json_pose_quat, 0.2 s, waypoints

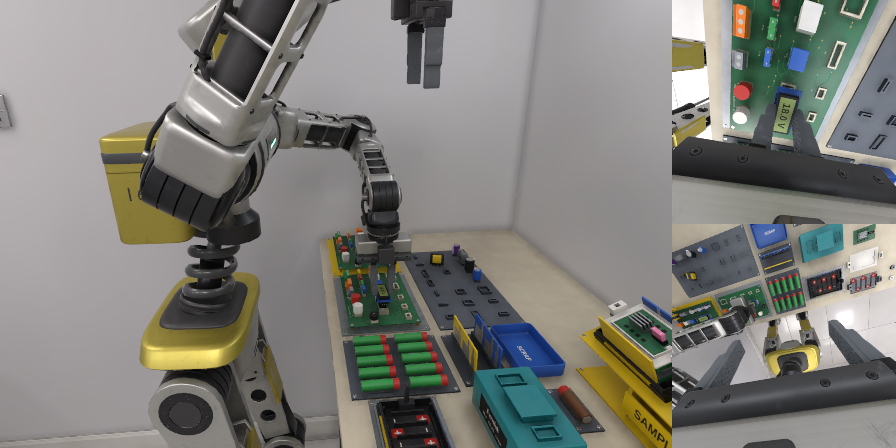R 339 -37 497, 0 0 -100, 0 -100 0, 110. L 309 136 58, 0 0 -100, 100 5 0, 23. Base. Camera 197 -693 523, 2 94 -35, 100 -3 -3
{"right": {"position": [0.339, -0.037, 0.497], "rotation": [0.001, -1.000, 0.001, 0.000], "gripper": 0.110}, "left": {"position": [0.309, 0.136, 0.058], "rotation": [0.000, 0.689, 0.725, -0.001], "gripper": 0.023}, "base": [0.000, 0.000, 0.000]}

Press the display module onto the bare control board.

{"left": {"position": [0.309, 0.136, 0.056], "rotation": [0.002, 0.689, 0.725, -0.001], "gripper": 0.000}, "base": [-0.001, 0.000, 0.000]}
